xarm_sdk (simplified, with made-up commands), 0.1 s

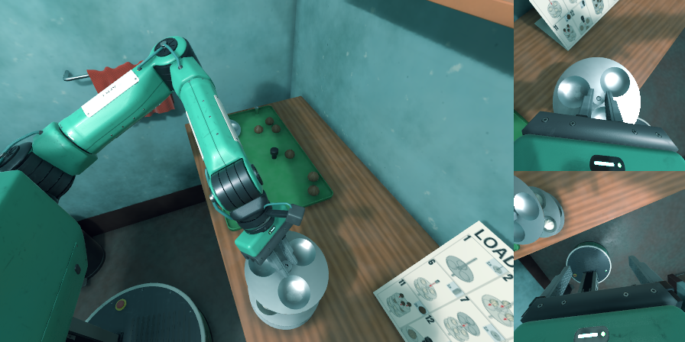R 451 -218 302, 0 0 -100, 0 -100 0, 110. L 589 -5 196, 37 -40 -84, -74 -67 -1, 22. Base. Camera 517 -195 706, 7 66 -74, 99 -16 -4
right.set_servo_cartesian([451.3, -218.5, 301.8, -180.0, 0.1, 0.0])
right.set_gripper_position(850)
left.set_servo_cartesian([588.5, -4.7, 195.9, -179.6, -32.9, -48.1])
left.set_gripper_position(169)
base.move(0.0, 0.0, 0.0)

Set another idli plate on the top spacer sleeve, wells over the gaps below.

right.set_servo_cartesian([451.2, -218.4, 301.9, -180.0, 0.1, 0.0])
left.set_servo_cartesian([588.3, -4.8, 193.0, -179.6, -32.9, -48.1])
left.set_gripper_position(99)
base.move(0.0, -0.1, 0.0)
